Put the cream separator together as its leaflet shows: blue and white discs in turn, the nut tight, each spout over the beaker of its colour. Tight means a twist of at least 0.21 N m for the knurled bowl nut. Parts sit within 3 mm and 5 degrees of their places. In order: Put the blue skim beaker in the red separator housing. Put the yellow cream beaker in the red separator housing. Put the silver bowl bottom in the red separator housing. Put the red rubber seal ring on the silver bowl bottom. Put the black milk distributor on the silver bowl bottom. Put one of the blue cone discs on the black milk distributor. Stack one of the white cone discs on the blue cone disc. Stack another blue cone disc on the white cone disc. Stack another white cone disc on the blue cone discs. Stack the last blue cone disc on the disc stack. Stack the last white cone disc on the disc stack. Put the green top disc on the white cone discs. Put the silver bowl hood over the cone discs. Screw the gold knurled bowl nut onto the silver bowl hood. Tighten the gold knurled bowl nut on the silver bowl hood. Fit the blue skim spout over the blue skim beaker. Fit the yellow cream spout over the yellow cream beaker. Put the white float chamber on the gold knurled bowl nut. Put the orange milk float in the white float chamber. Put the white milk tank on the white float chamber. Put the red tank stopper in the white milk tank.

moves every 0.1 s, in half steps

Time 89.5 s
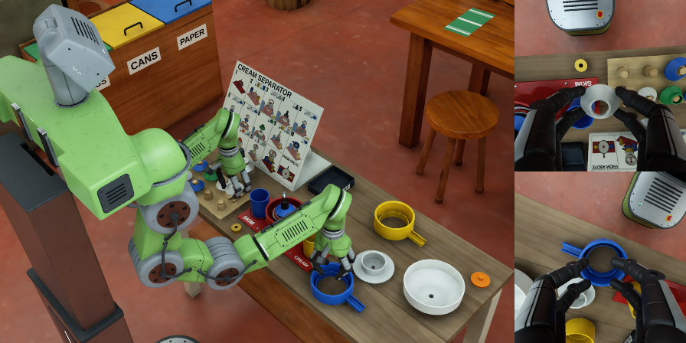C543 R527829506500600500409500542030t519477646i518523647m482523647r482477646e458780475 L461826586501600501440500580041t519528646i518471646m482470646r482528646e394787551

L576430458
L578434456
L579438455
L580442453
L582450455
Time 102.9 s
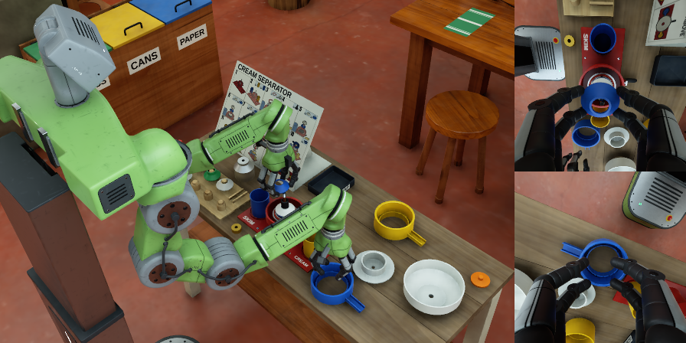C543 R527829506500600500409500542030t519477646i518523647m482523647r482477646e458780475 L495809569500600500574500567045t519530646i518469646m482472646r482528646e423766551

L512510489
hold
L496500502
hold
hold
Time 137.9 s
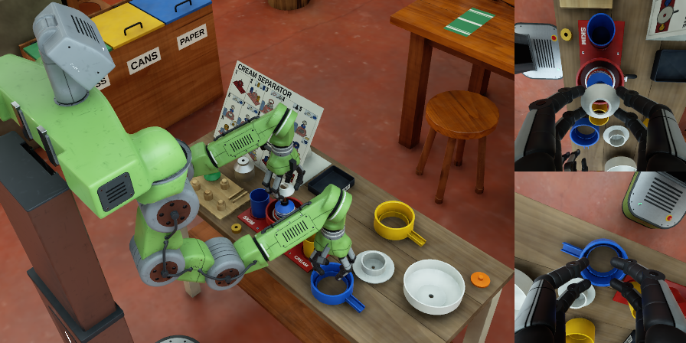C543 R527829506500600500409500542030t519477646i518523647m482523647r482477646e458780475 L498811567500600500574500567043t519529646i518470646m482471646r482529646e425768551

hold
hold
L497512500
L497528500
L496540499
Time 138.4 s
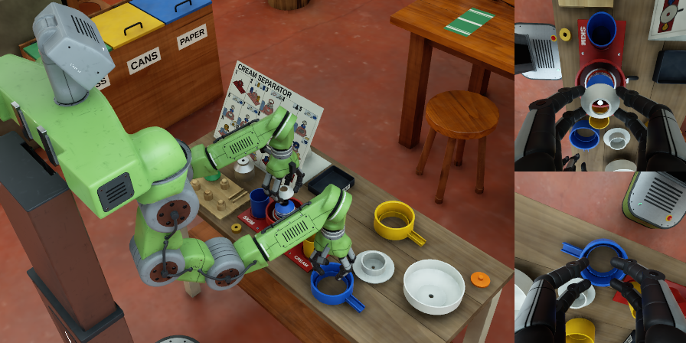C543 R527829506500600500409500542030t519477646i518523647m482523647r482477646e458780475 L497815567500600500574500567043t519529646i518470646m482471646r482529646e424770551

L496542499
L497540500
L497536500
L496530502
L496522499
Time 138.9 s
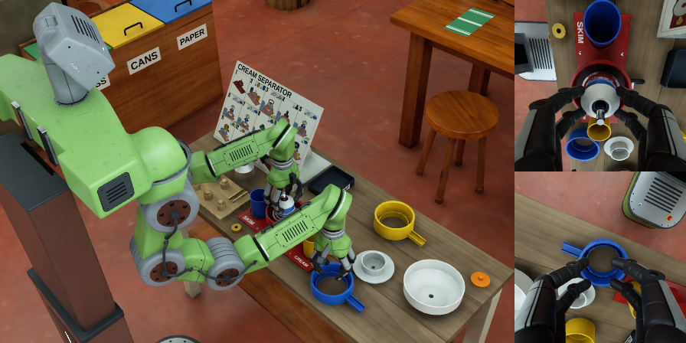C543 R527829506500600500409500542030t519477646i518523647m482523647r482477646e458780475 L497824567500600500574500567043t519529646i518470646m482471646r482529646e423774551

L497516500
L497514500
hold
L497502500
hold
hold
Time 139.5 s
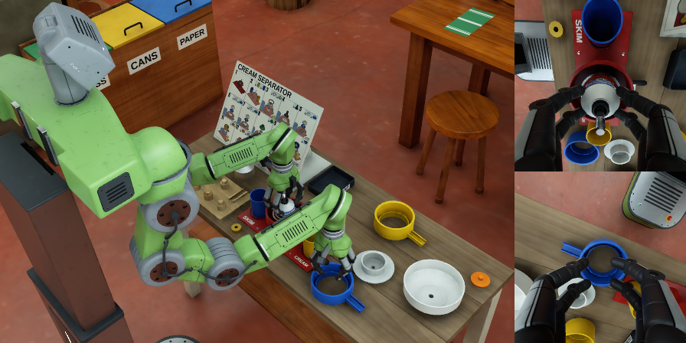C543 R527829506500600500409500542030t519477646i518523647m482523647r482477646e458780475 L497827567500600500574500567043t519529646i518470646m482471646r482529646e423775550

L497500500t500492498i500512497m500511497r500488497
Lt500497499i500504499m500504499r500496499
L497500500t500501500i500499500m500499500r500501500
Lt500501500i500499500m500499500r500501500
Lt500502500i500499500m500498500r500502500
L497494500t500502500i500498500m500498500r500502500
L495478503t500503500i500497500m500497500r500503500
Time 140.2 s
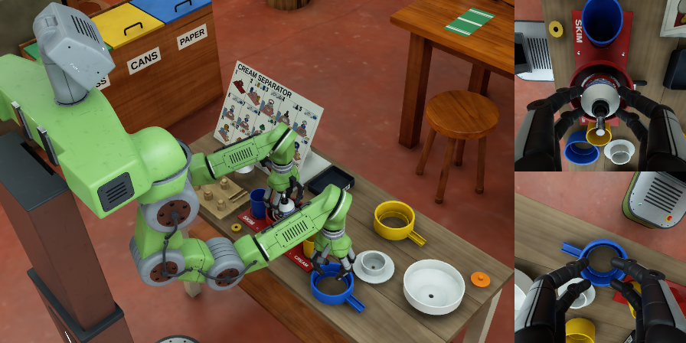C543 R527829506500600500409500542030t519477646i518523647m482523647r482477646e458780475 L497827567500600500574500567048t519532646i518468646m482468646r482532646e423775550

L489462509
L471460528t499502500m500498500
L452468549m500498500
L432482568
L423494579
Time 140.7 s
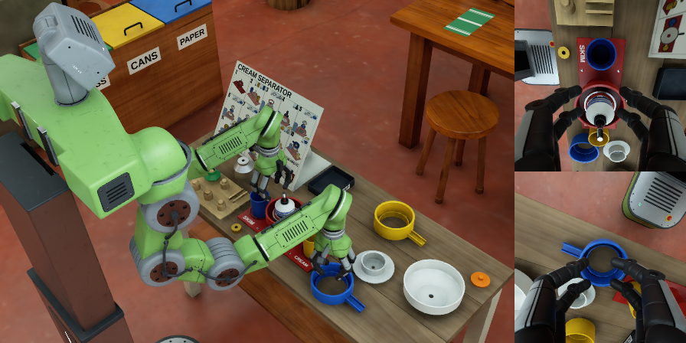C543 R527829506500600500409500542030t519477646i518523647m482523647r482477646e458780475 L487819578501600500574499567053t518535646i518466646m482465646r482534646e417775553

L419504584
L421510585
L421514585
L421518585
L421522582
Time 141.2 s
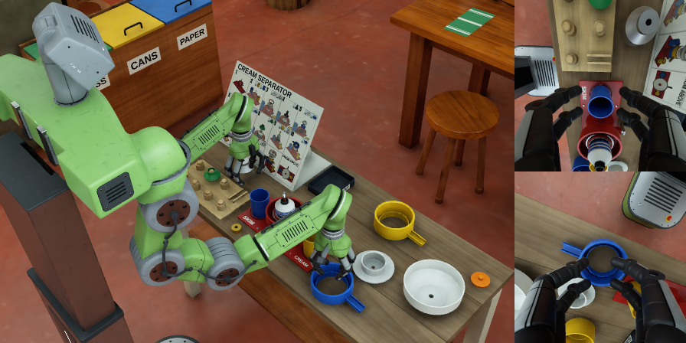C543 R527829506500600500409500542030t519477646i518523647m482523647r482477646e458780475 L467823599501600500574500567053t518535646i518466646m482465646r482534646e405778559

L421524582
L422526581
L422530581
L423532579
L425536578
